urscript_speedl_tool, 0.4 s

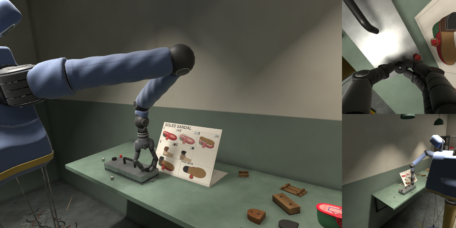R -180 547 1257, 0 100 -1, 98 0 20, 21, tips 0 -22 176, 15 21 177, -15 23 178. Base. Camera 620, -2 20 98, 100 8 0

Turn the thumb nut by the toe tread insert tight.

speedl(in_tool([0.003, 0.001, 0.001, 0.00, 0.02, 1.60]), a=5)
rq_move(247)
set_thumb([0.000, 0.020, -0.008])
set_index([0.000, -0.017, -0.006])
set_middle([0.000, -0.017, -0.006])
set_base([0.000, 0.000, 0.000])
